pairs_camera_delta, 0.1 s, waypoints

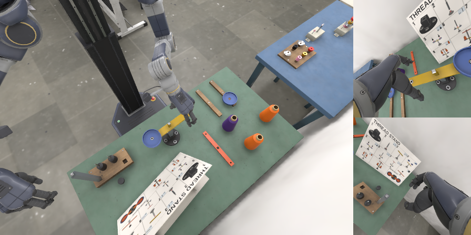R -390 211 510, 2 40 92, 78 56 -26, 48, tips 15 15 124, 24 78 125, 7 78 125, -10 40 66, -22 39 60. L 21 -10 756, 2 38 92, -74 -62 27, 96, tips 15 11 123, 24 -104 125, 6 -105 125, -10 -40 66, -21 -39 59. Base. Camera 900, -1 -40 -92

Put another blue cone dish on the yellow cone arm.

R: position x=+0 y=+1 z=+0 rotation rx=-0.1 ry=-0.1 rz=+0.2 thumb thumb_x=+0 thumb_y=+1 thumb_z=+0 index index_x=+0 index_y=+0 index_z=+0 middle middle_x=+0 middle_y=-1 middle_z=+0 ring ring_x=+0 ring_y=-1 ring_z=+0 little little_x=+0 little_y=+0 little_z=+0 | L: position x=+64 y=-38 z=+21 rotation rx=-0.1 ry=+3.7 rz=+7.7 thumb thumb_x=+0 thumb_y=+0 thumb_z=+0 index index_x=+0 index_y=+0 index_z=+0 middle middle_x=+0 middle_y=+0 middle_z=+0 little little_x=+1 little_y=+0 little_z=-1 | base forward=+0 left=+0 turn_left=+0.0
